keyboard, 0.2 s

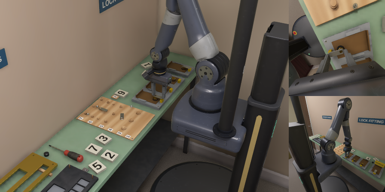R 89 963 1421, 2 100 0, -85 2 53, 45. Base. Camera 1008, 1 57 82, 100 -2 0

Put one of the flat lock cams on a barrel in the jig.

> a3 f1 i2 l5 x10
